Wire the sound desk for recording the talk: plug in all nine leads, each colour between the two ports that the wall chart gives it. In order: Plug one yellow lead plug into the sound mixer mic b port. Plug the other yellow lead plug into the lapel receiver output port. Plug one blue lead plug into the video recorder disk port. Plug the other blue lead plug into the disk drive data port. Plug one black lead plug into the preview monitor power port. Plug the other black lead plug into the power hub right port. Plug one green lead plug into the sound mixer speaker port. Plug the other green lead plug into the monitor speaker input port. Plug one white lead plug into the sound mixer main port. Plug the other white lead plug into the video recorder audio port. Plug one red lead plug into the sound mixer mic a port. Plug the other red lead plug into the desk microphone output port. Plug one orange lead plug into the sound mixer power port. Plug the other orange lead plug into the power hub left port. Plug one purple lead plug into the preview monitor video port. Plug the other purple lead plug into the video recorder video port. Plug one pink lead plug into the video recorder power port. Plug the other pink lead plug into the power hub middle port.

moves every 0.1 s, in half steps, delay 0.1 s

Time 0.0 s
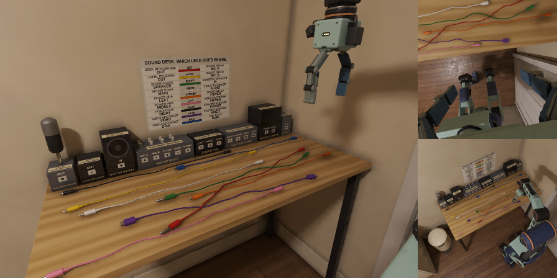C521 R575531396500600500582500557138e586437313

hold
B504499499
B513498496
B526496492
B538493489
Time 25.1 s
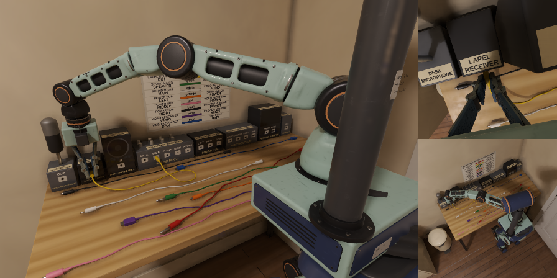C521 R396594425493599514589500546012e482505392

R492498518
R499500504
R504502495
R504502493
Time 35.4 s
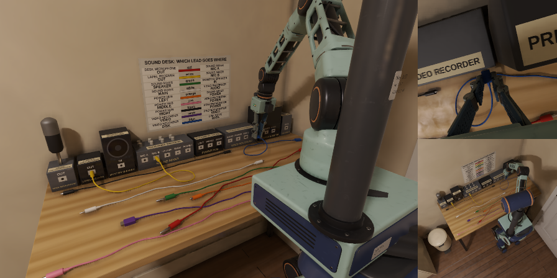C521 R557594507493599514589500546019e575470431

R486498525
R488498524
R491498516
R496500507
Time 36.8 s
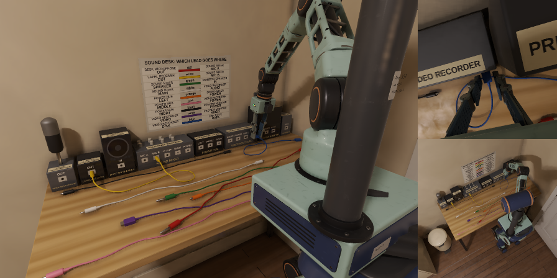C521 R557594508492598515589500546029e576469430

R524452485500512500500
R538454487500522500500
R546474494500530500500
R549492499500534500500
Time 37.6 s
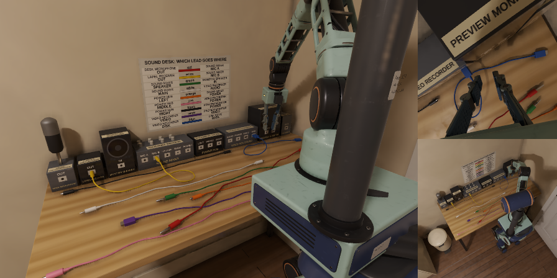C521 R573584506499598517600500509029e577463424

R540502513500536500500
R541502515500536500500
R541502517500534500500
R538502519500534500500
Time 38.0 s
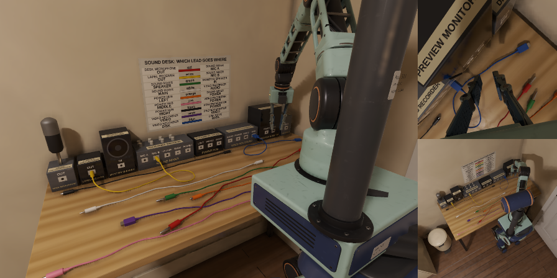C521 R582585509503599517598500481029e576465427

R538502519501536498500
R538504519501536498500
R537504521500536500500
R537502521500536500500
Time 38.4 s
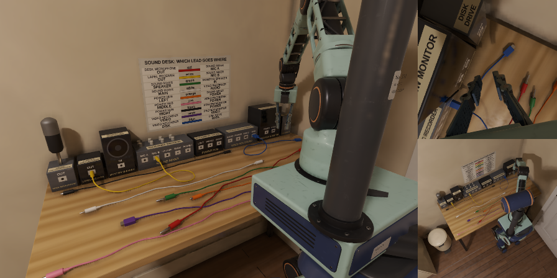C521 R591585514508599515589500455029e575469430

R537502522500536500500
R537504522501536498500
R537504522501534498500
R537504522500534500500
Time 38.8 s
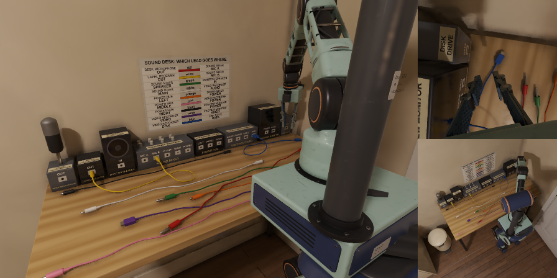C521 R599586518512599512574500433029e575475435

R537502521500536500500
R534504519500534500500
R526502517503526499500
R522502511501518498500
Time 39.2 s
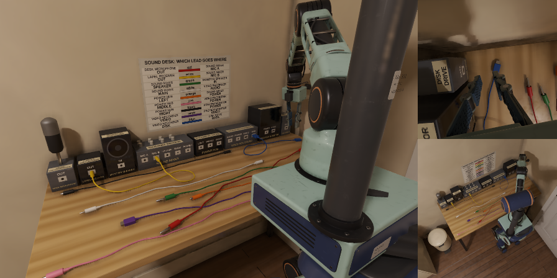C521 R606586523514599509554500416029e575482439

R512500508500512500500
R507502504
hold
hold
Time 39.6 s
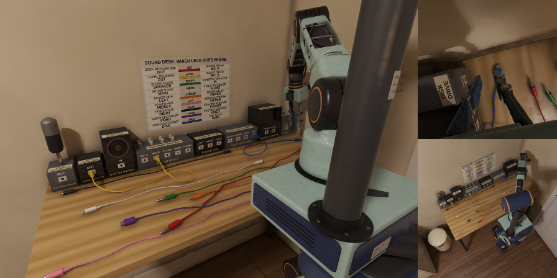C521 R609587524515599508548500412029e576484440

hold
R499506496500508500500
R501514490500518500500
R503522484500526500500
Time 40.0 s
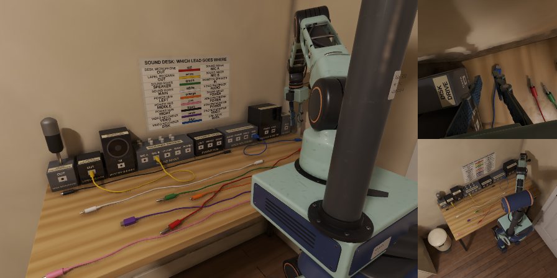C521 R609587523515599508544500410029e575484441

R502528480500532500500
R503536478500534500500
R502540480501532498500
R503546484501524498500
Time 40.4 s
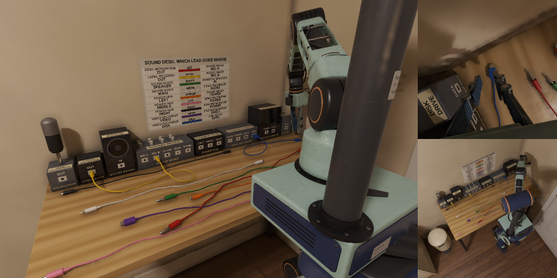C521 R610594519517599504522500402029e573486442

R501548492500512500500
R502540494
R500524500500502500500
R500512500
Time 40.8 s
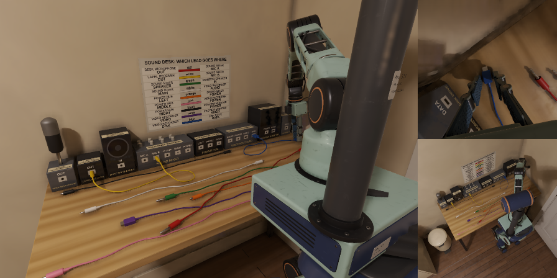C521 R610603517517598502513500401029e572490444

R500508500
hold
R500508500500500500490
R500508500500500500490
R500508500500500500490
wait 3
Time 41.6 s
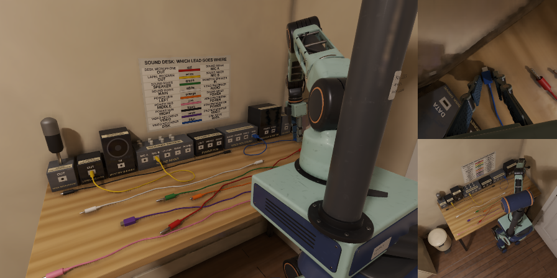C521 R610603517517598502513500401027e573491444

R499506502500500500490
R499506502500500500490
R499506502500500500490
R500506500500498500490
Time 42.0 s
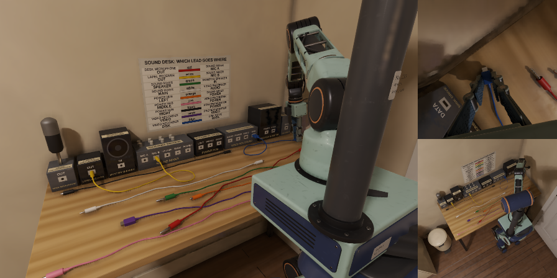C521 R610603517518598502512500401019e572491444

hold
hold
R500506500500500500500
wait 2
R499490502500492500500
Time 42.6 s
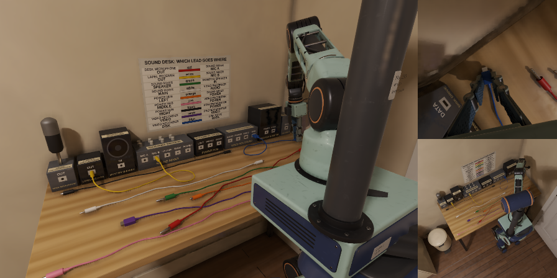C521 R610603517518598502513500401019e572491444

R499474504500482500500
R498456506500474500500
R498454506500468500500
R498460506500464500500
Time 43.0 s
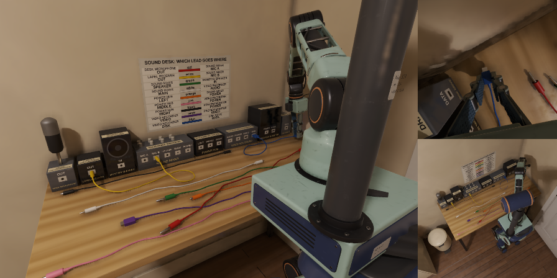C521 R610596518517598506531500405019e574485441

R498470506500462500500
R498478506499462502500
R500482506499462502500
R501486504500462500500
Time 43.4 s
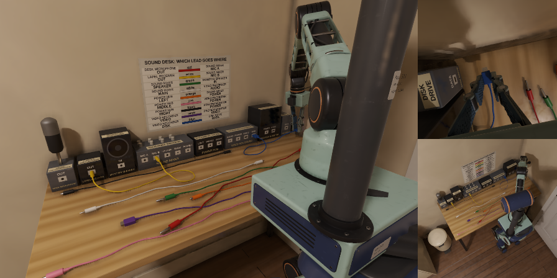C521 R609590520514599510557500418019e577480438

R498486506500462500500
R496490505500462500500
R499492504500462500500
R499494504500462500500
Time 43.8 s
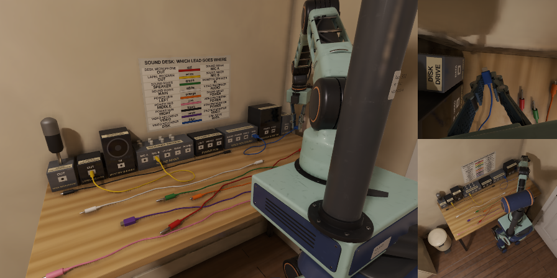C521 R609588520511598513578500438019e581478436

R498494506502462501500
R500496506502462501500
R499496504500462500500
R499498504500462500500
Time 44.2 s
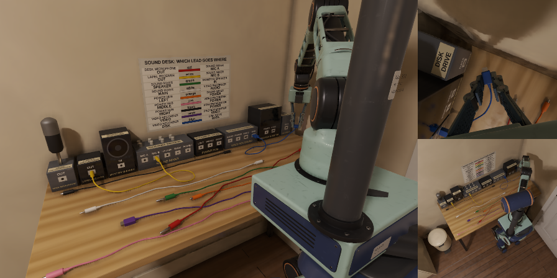C521 R609587522506598517593500464019e586477434

R499498504500464500500e529504495
R499498504500464500500
R498498506500462500500
R498500506500462500500
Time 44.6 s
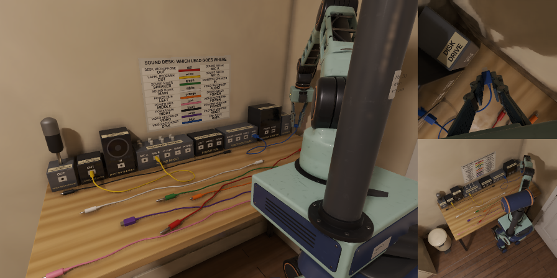C521 R608587523502598518600500492019e591479433

R498502506500462500500
R498502506500464500500
R498502506500468500500
R501502504500472500500
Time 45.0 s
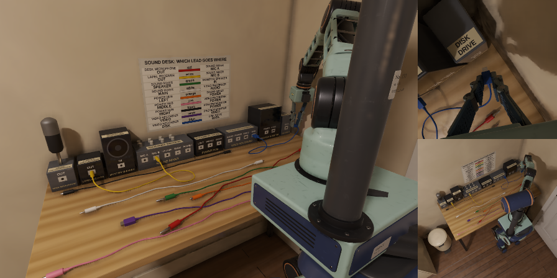C521 R608587524497599517598500519019e595481434

R498504506502472501500
R498510508502472501500
R499514510500476500500
R496524518500478500500
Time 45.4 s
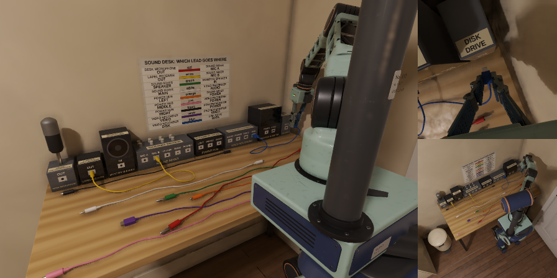C521 R608589525494598516592500538019e598485435

R495532523500482500500
R495526522500490500500
R498512514
R498502506
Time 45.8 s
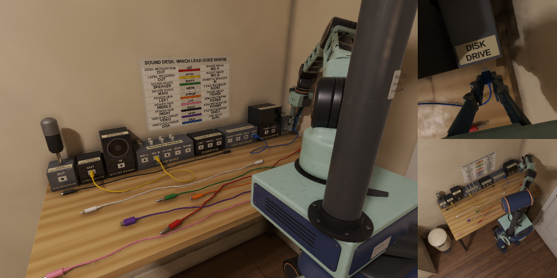C521 R607594530492598515589500546019e598493438

hold
hold
hold
R501502509501500498500
R499504516501498496500
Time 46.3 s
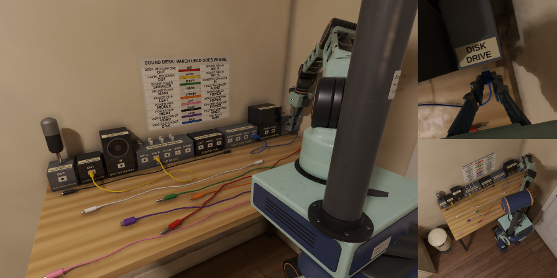C521 R607594530492598516589500546019e598493439

R494504517
R493502515
R491498516
R489498520
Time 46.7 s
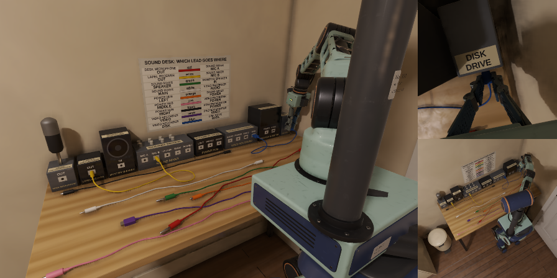C521 R606594533494599515588498547019e596497441

R488498524
R488498525
R488498525
R493498517
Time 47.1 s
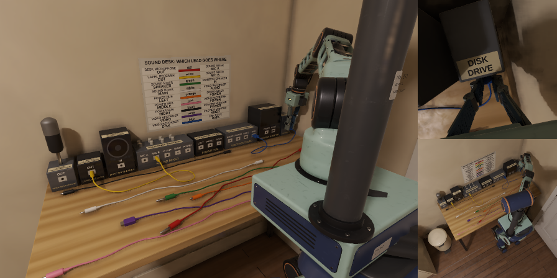C521 R605594535494599514588499547019e595500443

R498500506
R503502497
R504502495
hold
